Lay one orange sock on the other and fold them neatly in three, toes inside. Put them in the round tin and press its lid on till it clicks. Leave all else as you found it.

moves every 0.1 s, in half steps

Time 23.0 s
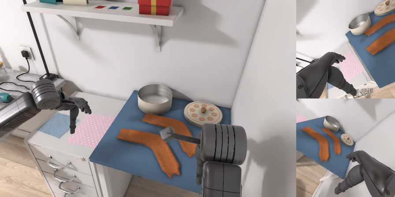C537 R536621338500600500528500596096t515488623i521606624m504606625r487607622l472604602e520620254 L434641400500600500472500404096t515512623i521394624m504394625r487393622l472396602e358622349

R498498498 L498498498r500501500
R493500507500494500500t500506501i500494501m500494500r500494500l500496502 L502496500500506500500t500494501i500506501m500506500r500506500l500504502
R482504520500484500500t500511501i500489501m500488500r500488500l500491504 L508494499500518500500t500489501i500511501m500512500r500512500l500509504
R473506535502474500500t500511501i500488501m500488500r500488500 L512490499500528498500t500489501i500512501m500512500r500512500
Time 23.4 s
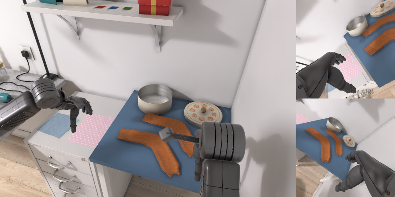C537 R534622340500600500521500598087t515496624i521597626m504598625r488598622l472598605e520619255 L435640400500600500464500407086t515504624i521403626m504402625r488402622l472402605e358622349

R466508541502468500500t500512500i500488500m500488500r500488500 L514490499500532498500t500488500i500512500m500512500r500512500
R464510546502466500500t500512500i500489500m500488500r500488500l501495503 L516488501502536498500t500488500i500511500m500512500r500512500l501505503
R462512548502464500500t500512500i500489500m500488500r500488500l501491503 L518488500502538498500t500488500i500511500m500512500r500512500l501510503
R462512548502464500500t500513500i500489500m500488500r500488500l501486503 L520488498500538498500t500487500i500511500m500512500r500512500l501514503
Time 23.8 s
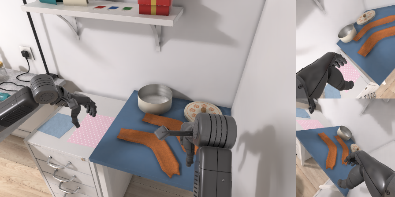C537 R528625350500600501496499600059t515510624i521583626m504583625r488583622l473590609e520619262 L439638400501600500441501419058t515490624i521417626m504417625r488417622l473411609e357620351

R462510546502464500500t500511500i500488500m500488500r500488500l500484501 L520488498500538500500t500489500i500512500m500512500r500512500l500516501
R464510548502464500500t500510500i500488500m500488500r500488500l500488500 L518488498500538498500t500490500i500512500m500512500r500512500l500512500
R464510548502464500500t500509500i500487500m500488500r500488500l500490500 L518488498500538498500t500491500i500512500m500512500r500512500l500511500
R462512546502464502500t500509500i500494500m500495500r500495500l500494500 L518488498502538498500t500491500i500506500m500505500r500505500l500505500
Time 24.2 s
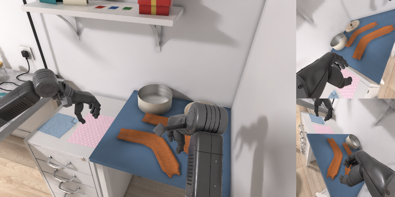C537 R520627360499600501470499595032t515522624i521568626m504569625r488569622l473574609e518619272 L444636400501600500422501438032t515478624i521431626m504431625r488431622l473427609e357617353

R464510544504466502500t500508500i500495500m500495500r500495500l500495500 L520488498502538498500t500496500i500505500m500505500r500504500l500505500
R469508539502470500500t500504499i500496499m500497499l500495500 L520486498500538498500t501491498i500507498m500504499r500502500l500504500
R475506530502476500500t501514496i500489497m500493498 L520486498500538498500t500499500i500502500m500503500l500502500
R482502518502484500500t500501500i500498500m500499500 L518488498500538498500t500494499i500503499m500501499l500502500
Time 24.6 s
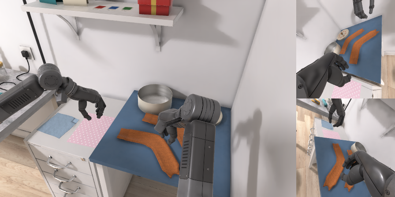C537 R515630368498600502452497588014t515533623i521560624m504563624r488566622l473568609e516618280 L448634400502600500408502461021t516472624i521437625m504435625r488434622l473431609e360613355

R491500507t501509498i500496499m500498500 L518490498500540500500t501486496i500506498m500503499
Rt499495502i500505501m500502501 L518488498502540500500t500499500i500501500m500501500
L520488498502538498500t499504501i500496501m500499501
L518488498500538498500i500494502
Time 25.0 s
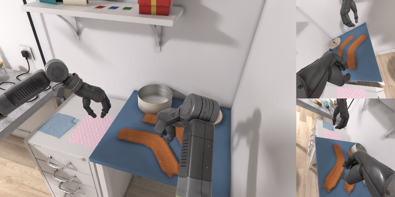C537 R514630369498600503450497587019t515531624i521564625m504565625r488566622l473568609e515618281 L453633400502600500401502489018t515469624i521437625m504436625r488434622l472432609e366607357

Ri500502501 L518488498500538498500
Rt500499500 L518488498500536498500e537456507
L516488499500536500500e535446507
L514488499502532500500e535446507
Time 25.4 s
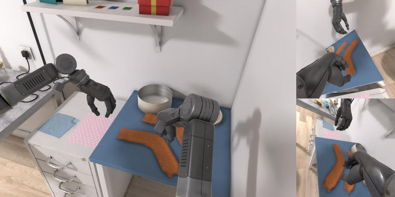C537 R515630369499600503450497587021t515529624i521565626m504565625r488566622l473568609e515618281 L457631400502600499401503515022t515471624i521435626m504435625r488434622l472432609e373599358

L512490499502528498500e534452503
L508494499500518498500e528466497
Le514482499
hold
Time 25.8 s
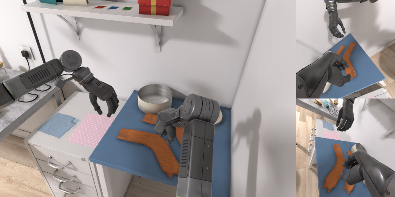C537 R515630369498600503450497587021t515529624i521565626m504565625r488566622l473568609e515618281 L459630400503600498403503525022t515471624i521435626m504435625r488434622l472432609e378592358

hold
hold
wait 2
R496496496 L494496497
hold
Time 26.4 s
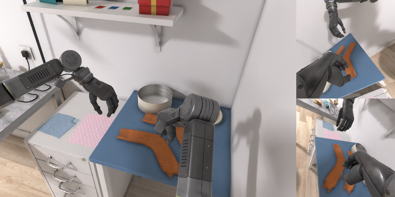C537 R514630368498600503450497587021t515529624i521565626m504565625r488566622l473568609e515618281 L458630400503600498403503525022t515471624i521435626m504435625r488434622l472432609e377592358

L496496498
R498496498
hold
B501500499
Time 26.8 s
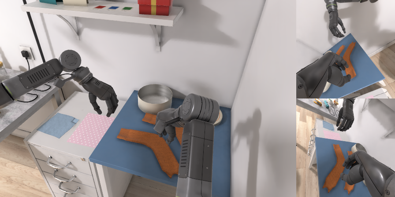C537 R514630368498600503450497587021t515529624i521565626m504565625r488566622l473568609e515618281 L458630400503600498403503525022t515471624i521435626m504435625r488434622l472432609e377592358

B507502495
B518505487
B531508477
L497502506500500500500 B542510469
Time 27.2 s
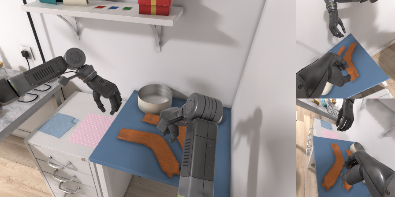C537 R518629370499600504454496589021t515529624i521565626m504565625r488566622l473568609e516618284 L463629403503600499404503529022t515471624i521435626m504435625r488434622l472432609e381592366

B550512464
L500502504 B555513460
B556513459
B555513460
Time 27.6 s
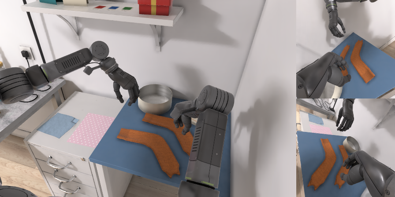C537 R531630380499600503464497593021t515529624i521565626m504565625r488566622l473568609e519618293 L480630419503600498408503539022t515471624i521435626m504435625r488434622l472432609e394592390

B551512463
B543510468
B533508475
B521505484
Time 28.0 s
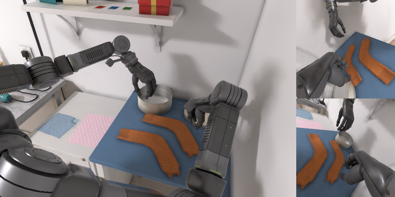C537 R543630386499600503473497596021t515529624i521565626m504565625r488566622l473568609e523618300 L496630430502600498412503548022t515471624i521435626m504435625r488434622l472432609e407592409

hold
hold
hold
R496502500 L496502498 B501500499
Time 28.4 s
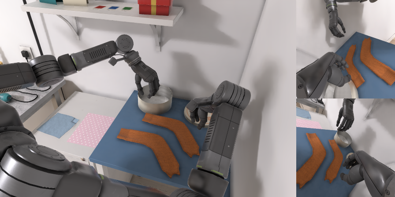C537 R544629385499600503474497596021t515529624i521565626m504565625r488566622l473568609e523618301 L497629430503600499413503549022t515471624i521435626m504435625r488434622l472432609e408592411

R499518506e504512502 L498518504e511522493
R501536508e510526497 L501538506e511550493
R500550502498500500500e511540493 L498554502498500502500e510570495
R498554496e509546491 L498554498e508574499
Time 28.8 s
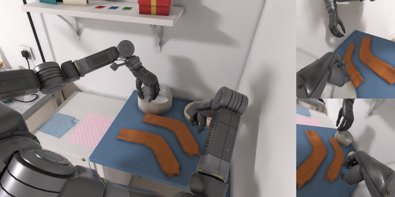C537 R545636386499600502474497597021t515529624i521565626m504565625r488566622l473568609e524623300 L498637431502600498413503549022t515471624i521435626m504435625r488434622l472432609e410601410

R496550496500500500500e509548493 L496550496e506572501
R496542498e510544497 L496540498e503566506
R496538500e510542499 L496538500e503562506
R498538500e510542497 L498540500e505562506
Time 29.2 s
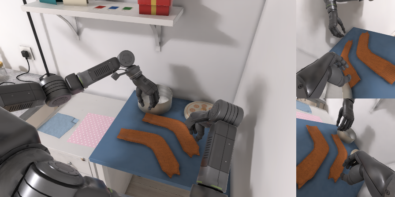C537 R544647386499600502474497597021t515529624i521565626m504565625r488566622l473568609e526633299 L498647431502600498413503549022t515471624i521435626m504435625r488434622l472432609e411616411

R498538500e512540495 L498538498e505562506
R498534498e514538495 L498532496e505562508
R496522498e516536497 L496522498e505560510
R498504498502500500500e514518497 L496504500502500498500e507534505
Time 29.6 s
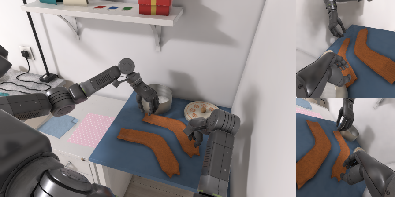C537 R544654386499600502474497597021t515529624i521565626m504565625r488566622l473568609e529641298 L498655430502600498413503549022t515471624i521435626m504435625r488434622l472432609e411629413

L498494500
hold
hold
hold
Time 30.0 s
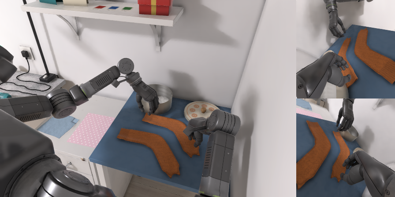C537 R544654386499600503474496597021t515529624i521565626m504565625r488566622l473568609e530641297 L498654430503600499413503549022t515471624i521435626m504435625r488434622l472432609e411630413

R498502500t500498500i500502500m500502500r500502500l500502500 L498502500t500502500i500498500m500498500r500498500l500498500
R498516502t500497500 L500514504500496500500t500503500m500497500
R498534504m500502500 L503530506500492500500r500498500l500498500
R499548506498498498500 L503542508500490502500m500499500
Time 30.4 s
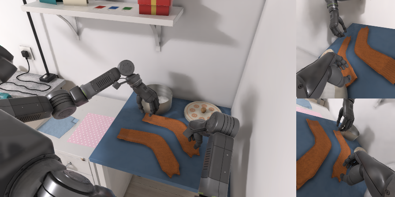C537 R544658386499600503474497597025t515527624i521567626m504567625r488567622l473569609e529642297 L498657431503600498412503547026t515474624i521433626m504432625r488432622l472430609e411632413

R499548508 L505544508500490500500
R499542506 L503544506500492500500
R498534502 L500542504
R498520500 L498528502
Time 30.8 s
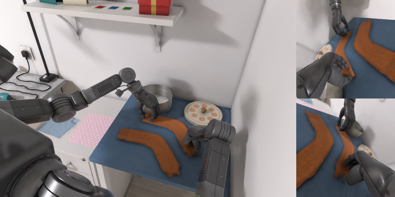C537 R545667388500600502473498596026t514526624i521567626m504567625r488567622l473569609e527645297 L499666433502600498409503542027t515474624i521433626m504432625r488432622l472430609e411635411

R498510500 L498514500
R498506500
Ri500501500
L496506500i500499500
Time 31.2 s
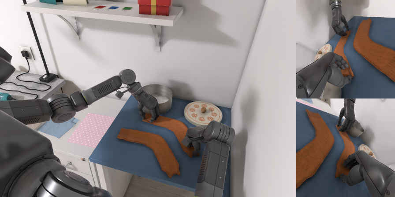C537 R545667388500600503473497596026t515526624i521567625m504567625r488567622l473569609e527645297 L499667433502600499409503542027t515474624i521432626m504432625r488432622l472430609e411634411

Rt501501500 Lt501500501
R498504498
hold
Ri500501500m500501501
Ri500501500
R498504500t501502500i500498500m500499500r500497500l500498500 L498506498t500498500i500503500m500502500r500503500l500502500
R496504502t500505500i500496500m500495500r500495500l500495500 L500504498t500495500i500506500m500505500r500505500l500505500
R496502504i500495500r500495500 L502504498m500505500r500505500
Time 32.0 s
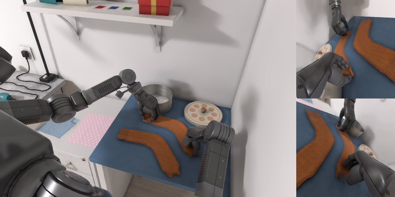C537 R545667388500600503473497596023t515527624i521565625m504565625r488564622l472566609e527645297 L500667433502600499409502542021t515472625i521436626m504435625r488435622l472433609e412634411

R497502506i500495500m500495500r500494500l500495500 L504504498t500495500i500506500m500505500r500505500l500505500
R497502506t500505500i500495500m500495500r500494500l500495500 L504502496t500495500i500506500m500505500r500505500l500505500
R494502505t500504500i500495500m500495500r500494500l500495500 L504502496t500495500i500506500m500505500r500505500l500505500
R494502505t500505500i500495500m500495500r500494500l500494500 L504502496t500495500i500506500m500505500r500505500l500505500
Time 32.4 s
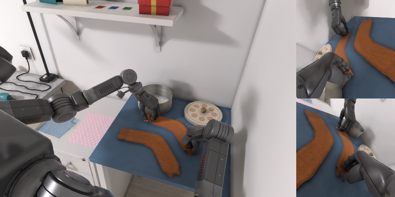C537 R544667389500600503473497596012t515532624i521558625m504558625r487557622l472560609e527646299 L501667432502600499409503542010t514466625i521442626m504441626r488441622l472439609e412634410

R495502507t500505500i500495500m500495500r500494500l500494500 L504502496t501495500i500507500m500506500r500505500l500505500
R497502506t500505500i500495500m500495500r500494500l500494500 L504502496t501495500i500507500m500506500r500505500l500505500
R497502506t500506500i500495500m500495500r500494500l500494500 L504502496t501495500i500507499m500506500r500506500l500506500
R496502504t500506500i500495500m500495500r500494500l500494500 L504502496t500494500i500506498m500506500r500506500l500506500
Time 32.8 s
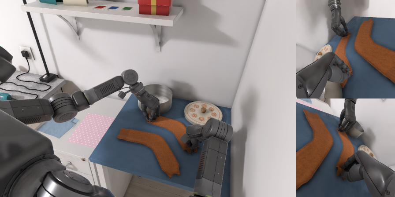C537 R544667391500600503473497596001t515536625i521552625m504552625r487550622l472553610e527646300 L502667432502600499409503542000t514463625i521449626m504448626r487448622l472446609e414633410

R496502502t500507499i500495499m500495500l501495500 Lm500506499r500506500l501506500
Rt500508499i500495499m500495500 Lt501494498m500502499
Rt500509499 Lt502488496i499507497m500503498l501503500
Rt501510497m500498499 Lt502483494i498510496m500504497
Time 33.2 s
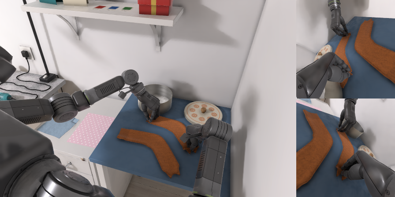C537 R544667391500600503473497596000t515537626i521551626m504549626r487547622l473549610e527646300 L503667431502600499409503542000t514462625i522450625m504450626r487452622l473451610e414633410

Rt501516495i499492497m500497498 Lt503481494i498511496
Rt502521492i499490496m501495497 Lr500501500
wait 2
Ri498490496
R496498500 L498500498t503482493
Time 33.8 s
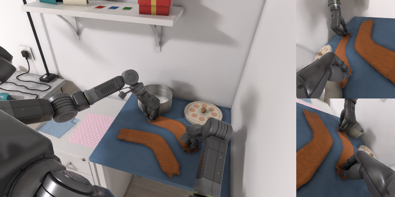C537 R544667391500600503473497596000t515538626i522550626m505550626r487547622l473549610e527646300 L503667431502600499409503542000t513462625i520450626m503449625r487453622l473451610e414633410

R493480509 L506482495498500498500
R492460519500500502500 L515462493498500496500e507474509
R490444527 L523446490497500492500e507462515
R487444529 L523446490497500490500e507462513
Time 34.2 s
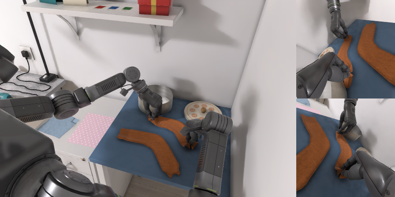C537 R543661394499600502473497596000t515539625i522550626m505550626r487547622l473549610e528644304 L506661430505600498409505542000t513462625i520450625m503450625r487453622l473451610e415629411

R486450527 L521452490495500490500t503486496i500508497m501503499e507468509
R490460523 L517462492495498490500t503490497i500506498m501502499e507474507
R495476513 L510476495e502484504
hold
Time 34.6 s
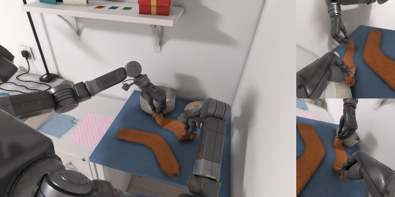C537 R541653399499600503473497596000t515539625i522550626m505550626r487547622l473549610e529640311 L510654429510599495410512541000t513462625i521450625m504449626r487453622l473451610e415624413

hold
hold
hold
L497508492506500497500e490510505
L497522486510500495500e479520510
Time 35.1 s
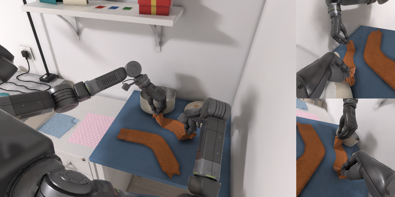C537 R541653399499600503473497596000t515539625i522550626m505550626r487547622l473549610e529640311 L510654428511599496410512541000t513462625i521450625m504449625r487453622l473451610e415624414

L495530484511498493500e473524513
L495528486511498493500e473520511
L495526484510498495500e480520506
L496526482508500497500
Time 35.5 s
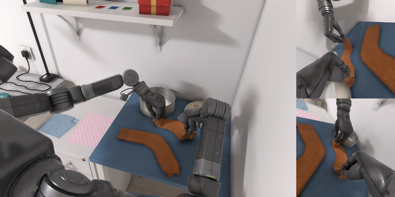C537 R541653399499600503473497596000t515539625i522550626m505550626r487547622l473549610e529640311 L510660426515599504410512541000t513462625i521450625m504449625r487453622l473451610e409629416

R498498500 L496522480508500497500
L498516478506500497500
L496510474
L496502474t502489497i499507498
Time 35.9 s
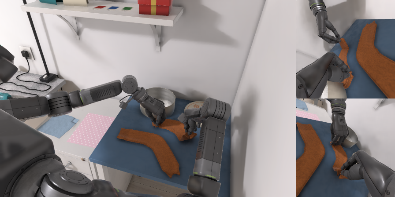C537 R541653399499600503473497596000t515539625i522550626m505550626r487547622l473549610e529640311 L510665421516598508410512541000t513462625i521450625m504449625r487453622l473451610e407633415

L496500482500500498500m500503499
Lt503488497
hold
Lt503488496
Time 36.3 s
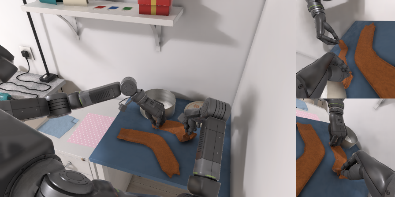C537 R541653399499600503473497596000t515539625i522550626m505550626r487547622l473549610e529640311 L510665419517598508410512541000t513461625i521449626m504449626r487453622l473451610e406635415

hold
Lt502494498i500503499m500499499r500495500l499496500
Lt502504499i500491501m500491499r500490500l497485501
Lt502510499i500486500m500485500r499479502l498480501
Lt502512500i500485500m500487500r500485501l500485500
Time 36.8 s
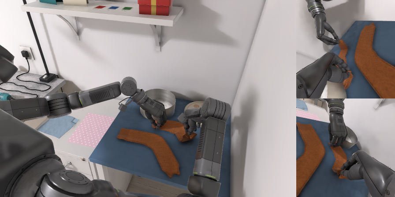C537 R541653399499600503473497596000t515539625i522550626m505550626r487547622l473549610e529640311 L510665419517598508410512541006t515464624i521443626m504442625r487443622l471439610e406635415

Li500490499r500490499l501494499
Lt500504500i500496499l501498499
Ll501499499
hold
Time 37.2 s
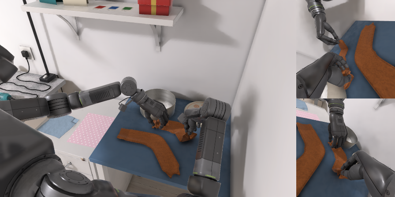C537 R541653399499600503473497596000t515539625i522550626m505550626r487547622l473549610e529640311 L510665419517598508410512541023t515472624i521434625m504434625r487433621l473432609e406635415

L498496498
L498496498502500500500
L498494498
L498492496
L498488496
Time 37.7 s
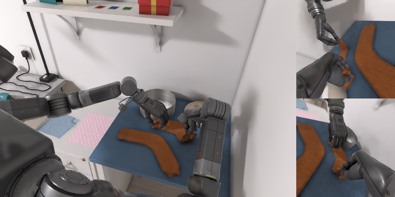C537 R541653399499600503473497596000t515539625i522550626m505550626r487547622l473549610e529640311 L510664419517598509410512541023t515472624i521434625m504434625r487433621l473432609e406634415

L498482496500498500500
L498460496498492504500
L498436496499486508500
L500416500499482510500e518436518
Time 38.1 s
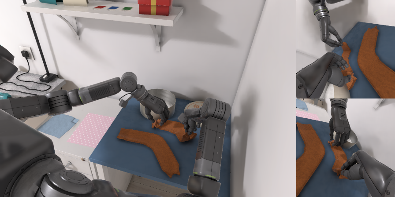C537 R541653399499600503473497596000t515539625i522550626m505550626r487547622l473549610e529640311 L510657419514599509407510537023t515472624i521434625m504434625r487433621l473432609e407631416

R496496496 L501410506497476510500e518422520
R492498483500502500500 L498426526495470509500e513434515
R487498467502504500500 L498456544494466505500
R486500459502506500500 L498480560494464503500
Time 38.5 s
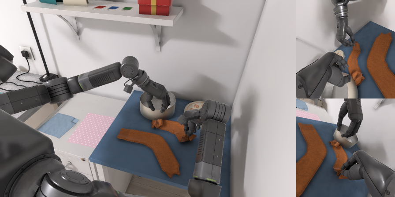C537 R540653396499600503475497597000t515539625i522550626m505550626r487547622l473549610e529641307 L510643423506600508402505517023t515472624i521434625m504434625r487433621l473432609e410618420

R484498457502508500500 L500490566494464501500
R484498457502508502500 L501496570494464499500
R484500457502508502500 L501498570494464499500
R486500457502508500500 L498502568496464498500e504474504
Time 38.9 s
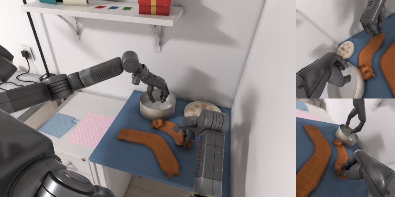C537 R538654388499600505480495598000t515539625i522550626m505550626r487547622l473549610e528643297 L511642437504600504400505491023t515472624i521434625m504434625r487433621l473432609e411615420

R484500457500508500500 L500506566496464498500e504470504
R486498459500506500500 L497530558496468498500e504480502
R487498463502506500500 L498556544496476498500e506496497
R492498477 L498576526498486500500e502512496
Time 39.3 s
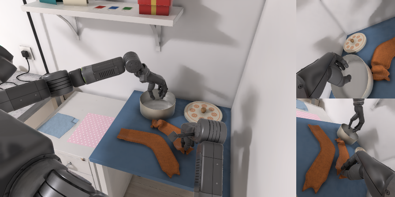C537 R535654379499600506485494599000t515539625i522550626m505550626r487547622l473549610e527644287 L511648449504600502405504469023t515472624i521434625m504434625r487433621l473431609e411611420

L497582508500494500500e501526494
L498574500e501526494
L498556498e501516494
R496498498498500500500 L498538498e504508496
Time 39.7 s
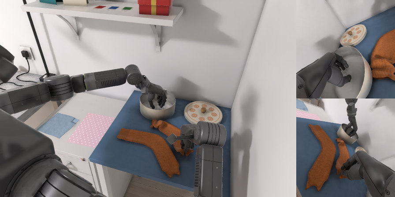C537 R535654378499600506486494599000t515539625i522550626m505550626r487547622l473549610e527644285 L511664451504600502406504467023t515472624i521434625m504434625r487433621l473431609e411616420

L498520498e504502496
L496510498e504498498
L496510498e502498498
hold
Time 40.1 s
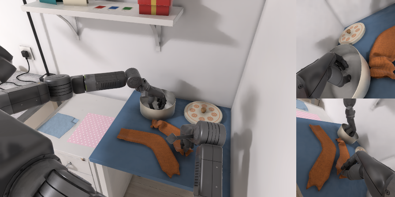C537 R535654378499600506486494599000t515539625i522550626m505550626r487547622l473549610e527644286 L511666451504600502406505467023t515472624i521434625m504434625r487433621l473431609e411615420

hold
hold
Lt500501501
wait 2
R498496502 Lt501501501
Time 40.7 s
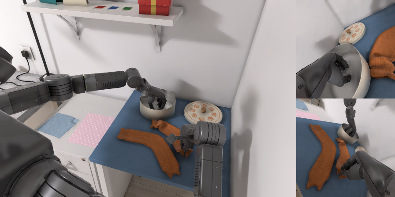C537 R535654378499600506486494599000t515539625i522550626m505550626r487547622l473549610e527644286 L511666451504600501406504467023t515472624i521434625m504434625r487433621l473431609e412615419

hold
hold
hold
R500498498 L496510500
R501500494 L494510505
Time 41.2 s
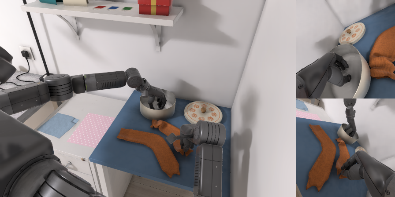C537 R535654378499600506486494599000t515539625i522550626m505550626r487547622l473549610e527644286 L511666451504600501406504467023t515472625i521434625m504434625r487433621l473431609e412615419

R503502490 L495512509500500502500e506496497
R503502490 L495512511e508494495
R503502490 L493512513t498501500e508496495
R503500490 L491510515500500502500e506500495
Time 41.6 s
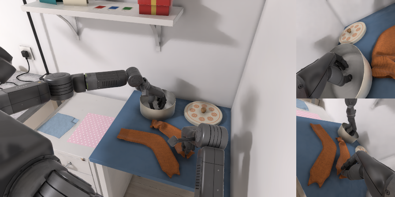C537 R536655376499600506486494599000t515539625i522550626m505550626r487547622l473549610e527643284 L511666452503600501406503467024t519473625i521434625m504434625r487433621l473432609e413613419

R503502490 L491510515t495500500
R503502490 L493510515t494501500
R503500490 L493510515500500502500t493501500
R501500490 L491510515t493501500
